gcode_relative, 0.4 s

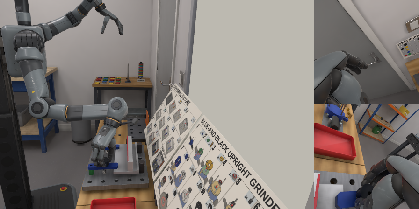R 313 -624 910, -2 0 -100, -79 -61 2, 27, tips 21 26 123, 25 67 124, 6 71 125, -14 43 57. L 514 30 1383, 0 0 -100, -100 0 0, 96, tips 17 13 122, 29 -106 123, 6 -107 125, -18 -107 121. Base. Camera 159 -1385 1412, 41 85 -32, 91 -42 4

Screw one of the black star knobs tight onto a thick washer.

T1 G91 G1 X-1.0 Y-0.5 Z1.0 A0.0 B0.0 C0.0 S23.0
T1 M100 (thumb) -4.7 -31.4 11.2
T1 M100 (index) 0.9 13.1 3.7
T1 M100 (middle) 0.0 17.4 6.2
